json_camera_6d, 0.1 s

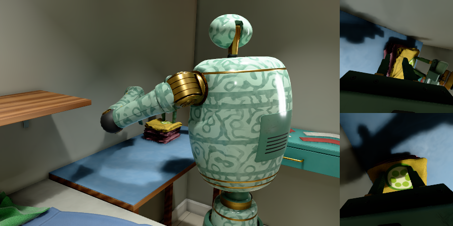R -6 40 1769, -4 97 26, 85 17 -49, 57. L -140 33 1625, 11 57 81, 43 -77 48, 33. Base. Camera 566, 4 -97 -25
{"right": {"position": [-0.006, 0.040, 1.769], "rotation": [0.520, -0.197, 0.831, 0.853, 0.167, -0.494], "gripper": 0.057}, "left": {"position": [-0.140, 0.033, 1.625], "rotation": [-0.897, -0.293, 0.330, 0.426, -0.769, 0.476], "gripper": 0.033}, "base": [0.000, 0.000, 0.000]}

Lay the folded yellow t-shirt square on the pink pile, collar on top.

{"right": {"position": [-0.005, 0.033, 1.768], "rotation": [0.520, -0.198, 0.831, 0.853, 0.170, -0.493], "gripper": 0.054}, "left": {"position": [-0.140, 0.033, 1.624], "rotation": [-0.897, -0.293, 0.330, 0.427, -0.769, 0.476], "gripper": 0.033}, "base": [0.000, 0.000, 0.000]}
